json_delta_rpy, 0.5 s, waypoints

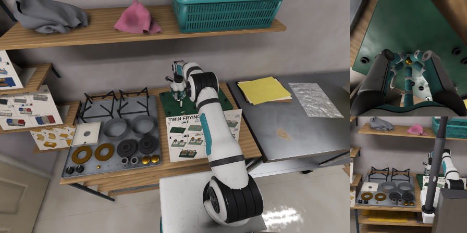R 774 49 103, 1 0 -100, -12 -99 -1, 26, tips 0 -21 146, 19 -6 146, 12 16 147, -12 18 147, -20 -7 147. Base. Camera 18 177 896, 59 -8 -81, -14 -99 0

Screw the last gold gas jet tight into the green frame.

{"arm": {"position": {"x": -34.8, "y": 48.0, "z": 34.0}, "rotation": {"roll": -0.4, "pitch": 0.6, "yaw": 12.6}, "grip": 0.17, "thumb": {"thumb_x": 0.0, "thumb_y": -1.0, "thumb_z": 0.8}, "index": {"index_x": 2.0, "index_y": -1.0, "index_z": 0.0}, "middle": {"middle_x": 0.2, "middle_y": 0.5, "middle_z": 0.2}, "ring": {"ring_x": 0.1, "ring_y": -0.5, "ring_z": -0.9}, "little": {"little_x": -1.0, "little_y": 0.6, "little_z": 0.3}}, "base": {"forward": 0.1, "left": 0.0, "turn_left": 0.0}}
